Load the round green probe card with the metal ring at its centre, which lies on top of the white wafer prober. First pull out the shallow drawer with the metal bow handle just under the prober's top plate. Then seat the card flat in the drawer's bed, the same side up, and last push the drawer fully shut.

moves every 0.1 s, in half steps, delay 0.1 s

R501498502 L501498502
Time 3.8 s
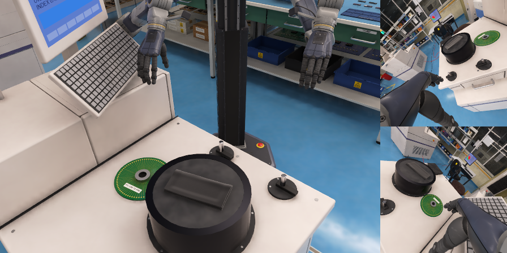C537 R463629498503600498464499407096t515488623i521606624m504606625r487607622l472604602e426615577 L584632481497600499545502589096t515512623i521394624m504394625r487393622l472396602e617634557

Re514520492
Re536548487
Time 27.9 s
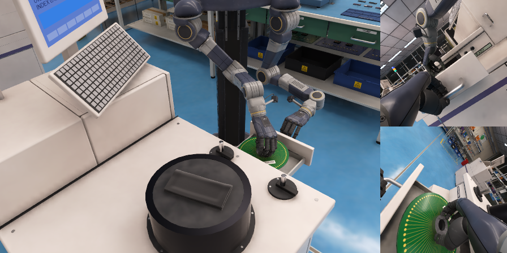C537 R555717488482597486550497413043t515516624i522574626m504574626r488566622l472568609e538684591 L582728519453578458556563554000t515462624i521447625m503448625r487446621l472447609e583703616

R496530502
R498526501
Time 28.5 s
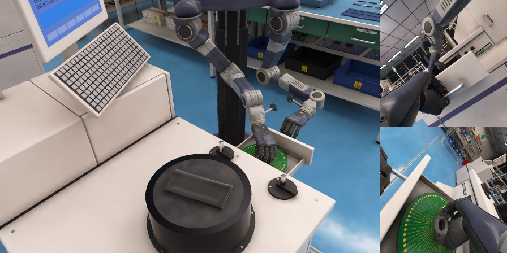C537 R555726488482597486550497413043t515516624i522574626m504574626r488566622l472568609e535687591 L582728519453578458556563554000t515462624i521447625m503448625r487446621l472447609e583703616

R501512502
R499508503
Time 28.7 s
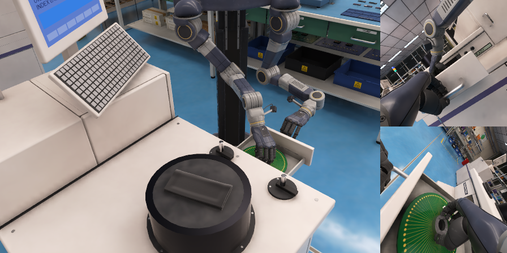C537 R555728488482597486550497413043t515516624i522574626m504574626r488566622l472568609e535687592 L582728519453578458556563554000t515462624i521447625m503448625r487446621l472447609e583703616

R499506503
R499504503
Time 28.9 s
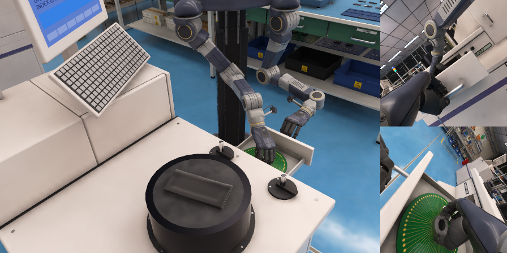C537 R555729488482597486550497413043t515516624i522574626m504574626r488566622l472568609e535687592 L582728519453578458556563554000t515462624i521447625m503448625r487446621l472447609e583703616

hold
hold
R499498503500500500500
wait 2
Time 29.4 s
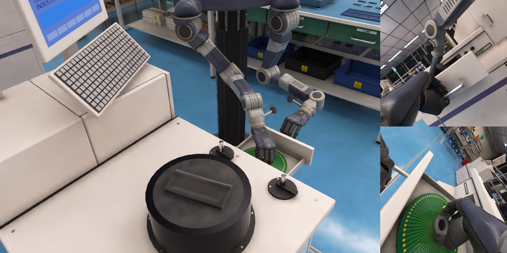C537 R555729488482597486550496413043t515516624i522574626m504574626r488566622l472568609e535688592 L582728519453578458556563554000t515462624i521447625m503448625r487446621l472447609e583703616

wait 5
Rt502526494i498484496m501490497
Rt500508499i499495499m500497499
Rt500499500i500501500m500501500r500501500l500501500 Lt505461478i498520490m501505497r502507497l501506498
Rt500498500i501502500m500502500r500503500l500503500
Rt500497500i501503500m500503500r500504500l500504500
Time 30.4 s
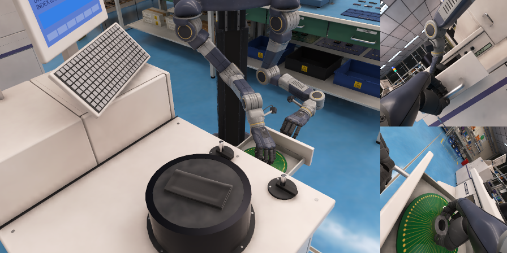C537 R555729488482597486550496413046t515515624i521575626m504575626r488566622l472568609e535688592 L582728519453578458556563554000t515462624i521447625m503447625r487446621l472447609e583703616

Rt500496500i500504500m500504500r500506500l500506500
Rt500490500i499513500m500511500r500514500l500519500
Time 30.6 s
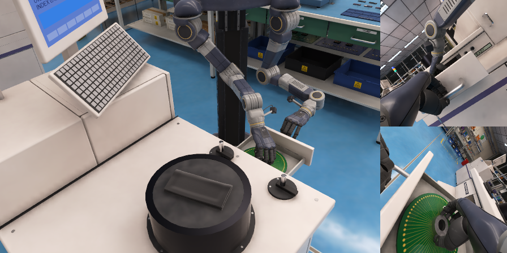C537 R555729488482597486550497413049t515513624i522577626m504577626r488569622l472571609e535688592 L582728519453578458556563554000t515462624i520447625m504447625r488446621l472447609e583703616

Rt500493500i499511500m500509500r500514500
Rt500497500i499505500r500513500l501511499
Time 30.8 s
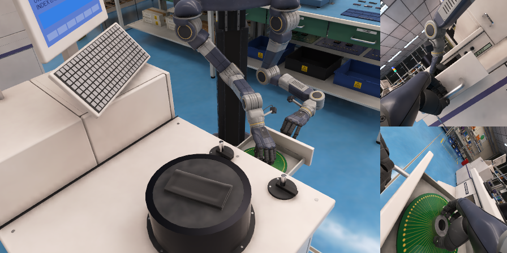C537 R555729488482597486550497413057t515509624i522582626m504581626r488574622l472579610e535688592 L582728519453578458556563554000t515462624i520447625m504447625r488446621l472447609e583703616

hold
R499494503
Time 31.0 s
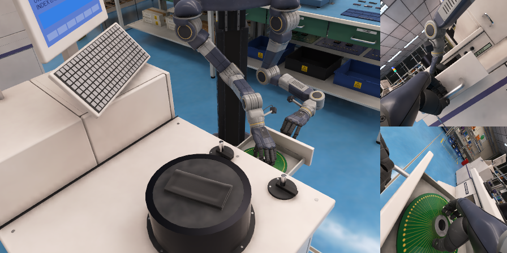C537 R555729488482597486550497413067t514505624i521588626m504587626r488584622l472589609e535688592 L582728519453578458556563554000t515462624i520447625m504447625r488446621l472447609e583703616

R499484503
R499468503m500499500
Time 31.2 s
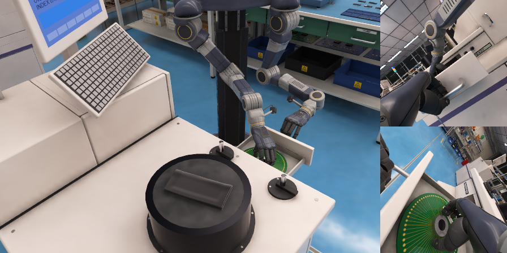C537 R555729488482597486550497413066t514506624i521587626m504587626r488587622l473589609e535688592 L582728519453578458556563554000t515462624i520447625m504447625r488446621l472447609e583703616

R498446501t501501500
R497426499
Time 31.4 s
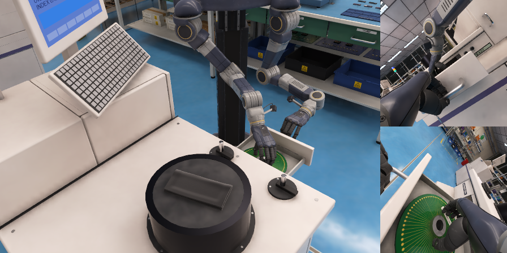C537 R555725488482597486550496413066t514506624i521587626m504587626r488587622l473589609e535687592 L582728519453578458556563554000t515462624i520447625m504447625r488446621l472447609e583703616

R495408496e531466478
R494398494e538456473 Lt504461478i499521490m501506497l502507498
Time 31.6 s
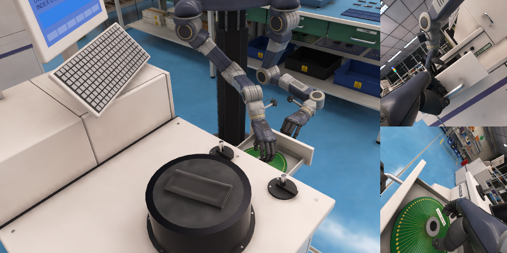C537 R555720488482597486550496413065t515507624i521587626m504586626r488587622l473589609e537685591 L582728519453578458556563554000t515462624i520447625m504447625r488446621l472447609e583703616

R491394491
R488394491
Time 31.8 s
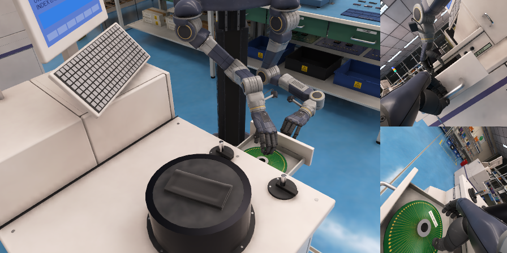C537 R554706487482597486550496413065t515507624i521587626m504586626r488587622l473589609e541681588 L582728519453578458556563554000t515462624i520447625m504447625r488446621l471447609e583703616

R488402491
R488412491e523450463 Ll503508497
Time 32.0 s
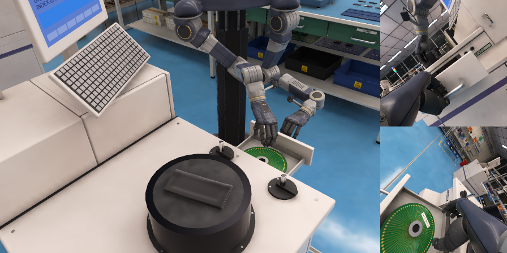C537 R553695485482597486550496413065t515507624i521587626m504586626r488587622l473589609e544676585 L582728519454578458556563554000t515462624i521447625m504447625r488446621l472447609e583703616

R490426490e520452466
R491440491
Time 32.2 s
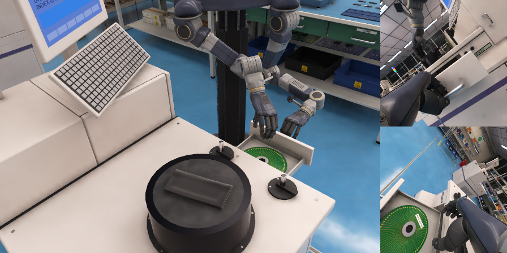C537 R552687484482597486550496413065t515507624i521587626m504586626r488587622l473589609e547671581 L582728519454578458556563554000t515462624i521447625m504447625r488446621l472447609e583703616

R492458493
R494472497
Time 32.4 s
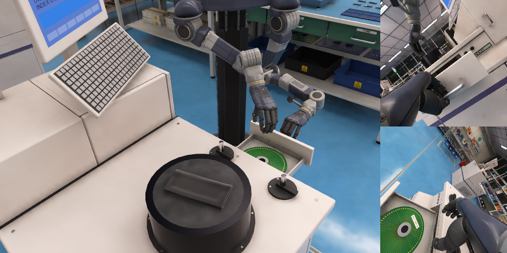C537 R550678483482597486550497413065t515507624i521587626m504586626r488587622l473589609e549666578 L582728519454578458556563554000t515462624i521447625m504448625r488446621l472447609e583703616

R497486499
R499496503
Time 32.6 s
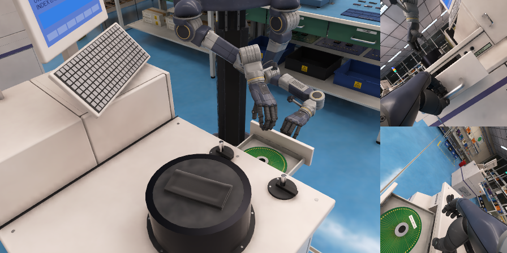C537 R550676482482597486550497413065t515507624i521587626m504586626r488587622l473589609e549665576 L582728519454578458556563554000t515462624i521447625m504448625r488446621l472447609e583703616

R499498503
hold
L501496502
L494496494
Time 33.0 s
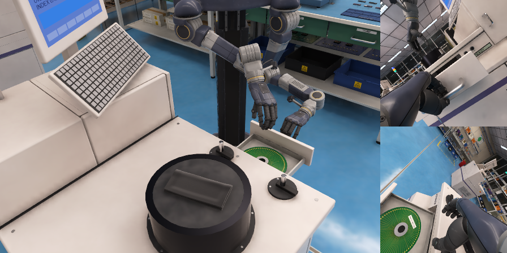C537 R550675482482597486550497413065t515507624i521587626m504586626r488587622l473589609e549664576 L582728519454578458556563554000t515462624i521447625m504448625r488446621l472447609e583703616

L484496484
L471496472t505460478i498519491r500506497l504508497
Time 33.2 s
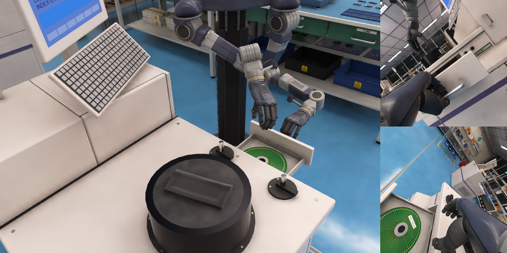C537 R550675482482597486550497413065t515507624i521587626m504586626r488587622l473589609e549664576 L582728519454578458556562554000t515463624i521448625m504448625r488446621l472448609e583703616

R498500501 L462496464
L453498455i498518492m500504498
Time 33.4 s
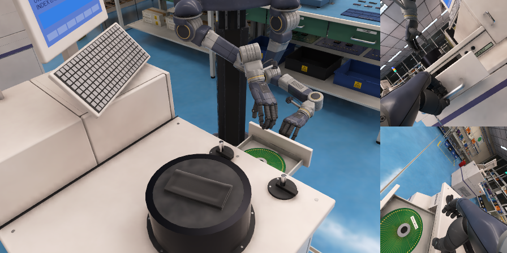C537 R550675482482597486550497413065t515507624i521587626m504586626r488587622l473589609e549664576 L579728516454578458556563554000t515463624i521448625m504449624r488447621l472448609e584704616

L447498449i497516492l503507497
L443498445
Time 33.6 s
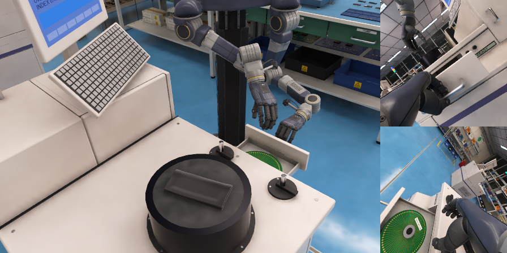C537 R550675482482597486550497413065t515507624i521587626m504586626r488587622l473589609e549664576 L574728511454578458556563554000t516463624i523449625m504449624r487447621l473449609e586704614

L442496443t504459477i498518491
L443496445
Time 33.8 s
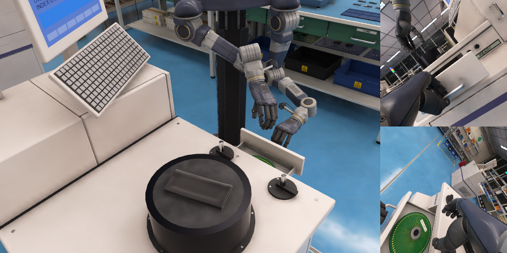C537 R550675482482597486550497413065t515507624i521587626m504586626r488587622l473589609e549664576 L568728505454578458556562554000t516463624i520448625m504449624r487447621l472449609e589705611

L446496447
L448496451i498517492r501505498
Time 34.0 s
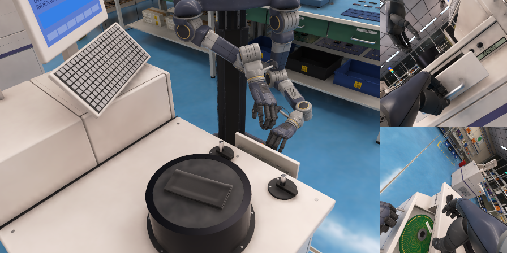C537 R550675482482597486550497413065t515507624i521587626m504586626r488587622l473589609e549664576 L562728498454578458556562554000t516463624i521449625m504449624r487447621l472449609e592705607

L453496455m500503498
L456496458
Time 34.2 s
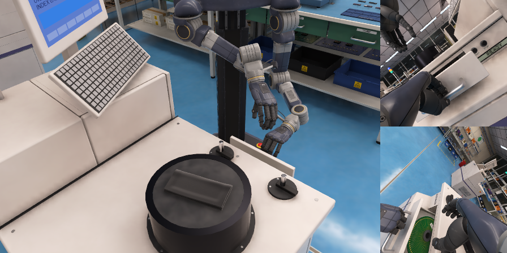C537 R550675482482597486550497413065t515507624i521587626m504586626r488587622l473589609e549664576 L556728492454578458556562554000t516463624i522449625m504449624r487447621l472449609e595705602

L458496461
L463496465
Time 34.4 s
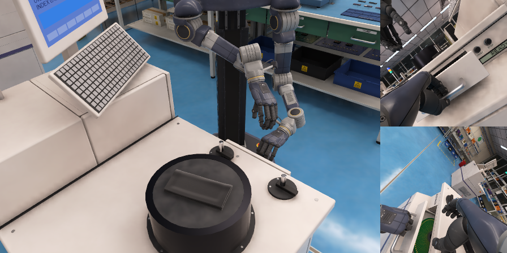C537 R550675482482597486550497413065t515507624i521587626m504586626r488587622l473589609e549664576 L552728489454578458556562554000t516463624i522449625m504449624r487447621l473449609e597705597

L465496469
L470496473
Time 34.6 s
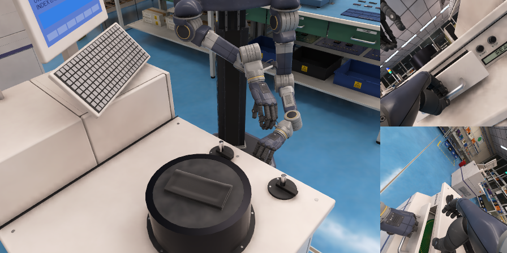C537 R550675482482597486550497413065t515507624i521587626m504586626r488587622l473589609e549664576 L547728483454578458556562554000t516463624i523449625m504449624r487447621l473449609e598704593

L473496476
L477496478
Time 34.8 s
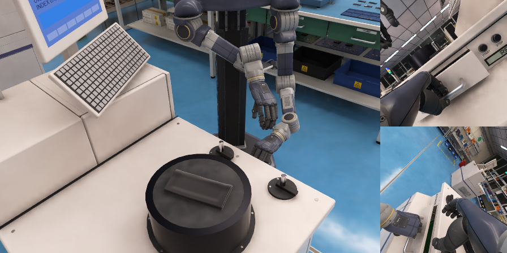C537 R550675482482597486550497413065t515507624i521587626m504586626r488587622l473589609e549664576 L544728480454578458556562555000t516463624i523449625m504449624r487447621l473449609e598704589

L479496482
L482496485
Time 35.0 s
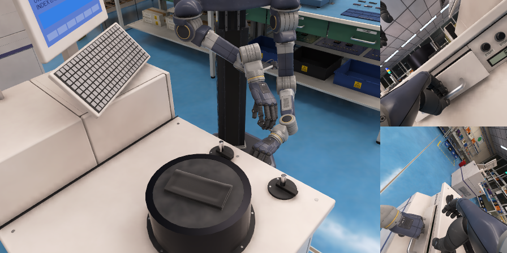C537 R550675482482597486550497413065t515507624i521587626m504586626r488587622l473589609e549664576 L541728477454578458556562555000t516463624i523449625m504449624r487447621l473449609e599703586

L484496488
L489496492
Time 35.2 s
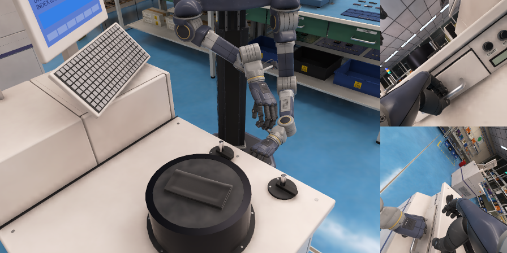C537 R550675482482597486550497413065t515507624i521587626m504586626r488587622l473589609e549664576 L540728476454578458556562555000t516463624i523449625m504449624r487447621l473449609e598702584

L493496495
Li497516493
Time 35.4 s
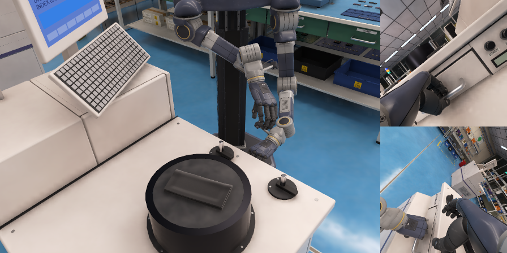C537 R550675482482597486550497413065t515507624i521587626m504586626r488587622l473589609e549664576 L538728474454578458556562555000t516463624i523449625m504449624r487447621l473449609e598702582

Li497515493
Lm500502499r501505498
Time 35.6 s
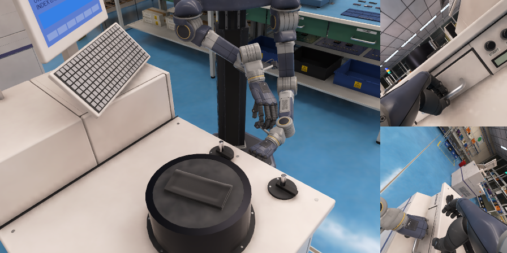C537 R550675482482597486550497413065t515507624i521587626m504586626r488587622l473589609e549664576 L538728474454578458556562555000t516464624i522449625m504449624r487447621l473449609e598702582

Li499517492
L498498501500500500500i498516492
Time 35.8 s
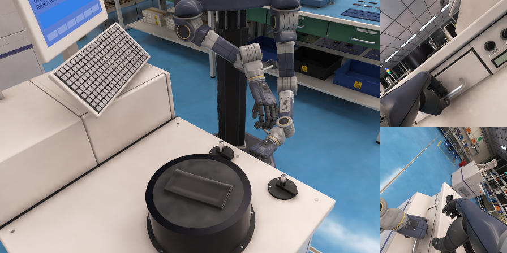C537 R550675482482597486550497413065t515507624i521587626m504586626r488587622l473589609e549664576 L538728474454578458556562555000t515464624i521449625m504449624r488448621l472449609e598702582

hold
Li499517492
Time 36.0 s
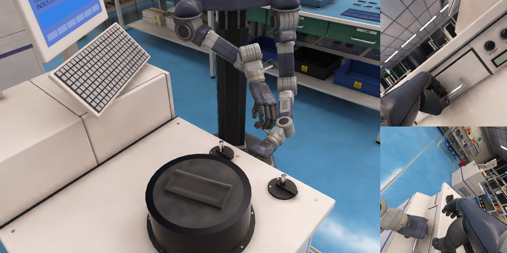C537 R550675482482597486550497413065t515507624i521587626m504586626r488587622l473589609e549664576 L538728474454578458556562554000t515463624i520449625m504449624r488448621l472449609e598702582

Li498515493
L498498501500500500500
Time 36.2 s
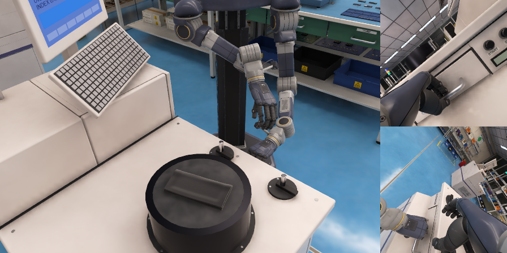C537 R550675482482597486550497413065t515507624i521587626m504586626r488587622l473589609e549664576 L538728474455578457557562554000t516463624i522450625m504449624r488448621l473449609e598702582

Li499517492l502506498
Li502520490
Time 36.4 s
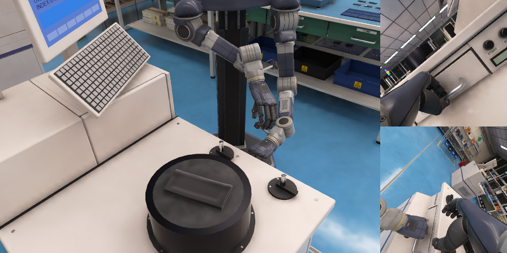C537 R550675482482597486550497413065t515507624i521587626m504586626r488587622l473589609e549664576 L538729474455578457557562553000t515463624i517449625m504449624r488448621l472449609e598702582

hold
R496498502 Li499517492
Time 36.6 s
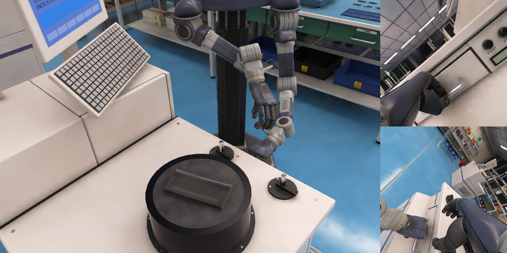C537 R550675482482597486550497413065t515507624i521587626m504586626r488587622l473589609e549664576 L538729474455578456558562553000t516463624i520449625m504449624r488448621l472450609e598702582

R496498502 Li498515492
L498498501500500500500i498515493
hold
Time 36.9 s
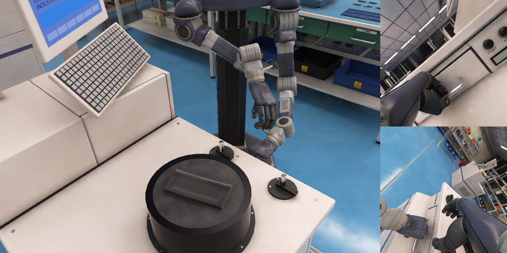C537 R550675482482597486550497413065t515507624i521587626m504586626r488587622l473589609e549664576 L538729474455578456557562553000t516463624i522450625m504449624r488448621l473450609e598702582

Li497514494
Li498515493l501505498
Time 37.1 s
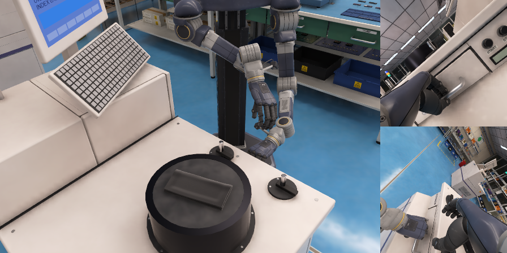C537 R550675482482597486550497413065t515507624i521587626m504586626r488587622l473589609e549664576 L538729474456578456558562552000t517463624i522449625m504449624r488448621l473450609e598702582

Lt502463481i498514494l501504498
Lt500482493i500506497m500501499r500502499l501502499
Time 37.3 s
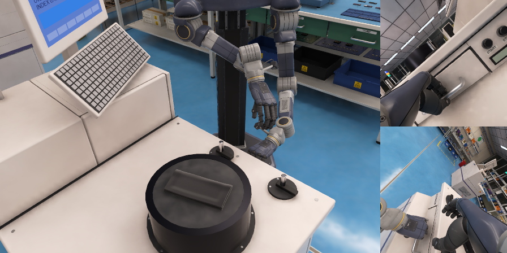C537 R550675482482597486550497413065t515507624i521587626m504586626r488587622l473589609e549664576 L538729474456578456558562552000t516463624i519449625m504449624r488448621l472450609e598702582

Lt501500500i502500500m500499500r500499500l501500500
Lt500502500i499498500m500498500r500498500l500498500
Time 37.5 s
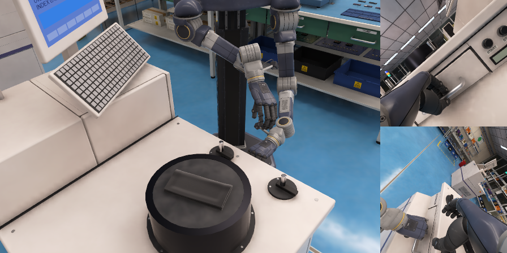C537 R550675482482597486550497413065t515507624i521587626m504586626r488587622l473589609e549664576 L538729474456578456558562552000t517463624i524449625m504449624r488448621l473449609e598702582

L499498503t500502500i500497500m500497500r500497500l500498500
Lt500502499i500496500m500496500r500496500l499496500
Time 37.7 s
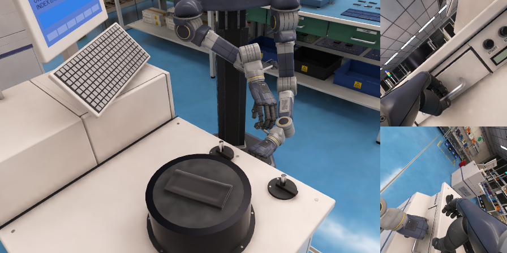C537 R550675482482597486550497413065t515507624i521587626m504586626r488587622l473589609e549664576 L538728474455578456558563553003t517466625i523448625m504448624r488447621l474449609e598702582

Lt499507499i499488500m500489501r500490500l498485500
Lt499515499i499483500m500485501r500488500l499481500
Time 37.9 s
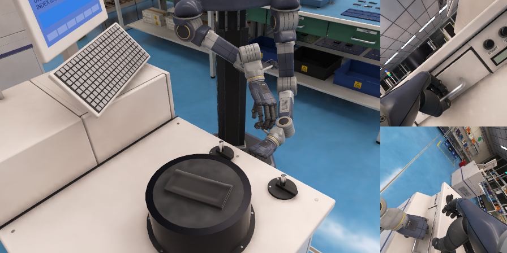C537 R550675482482597486550497413065t515507624i521587626m504586626r488587622l473589609e549664576 L538728474455578456557563553007t517467624i522445625m504445624r488444621l473446609e598702582

Lt499511500m500486501r500489501
Lt499505500r500491501l500491500
